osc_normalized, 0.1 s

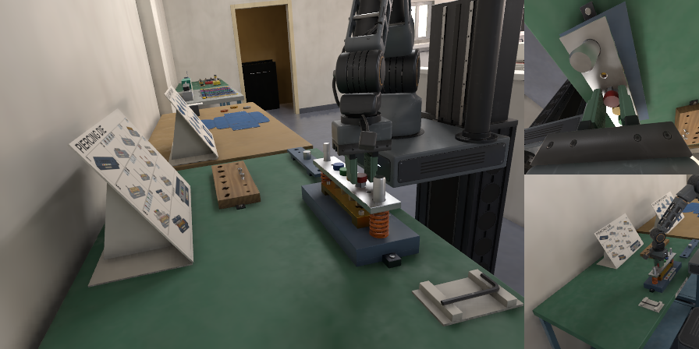R 316 308 129, 0 0 -100, 99 -17 0, 23. Base. Camera 592 870 371, -14 -93 -34, -98 19 -11

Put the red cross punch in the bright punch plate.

[0.000, 0.000, -0.016, 0.000, 0.000, 0.000, 1.00, 0.000, 0.000, 0.000]
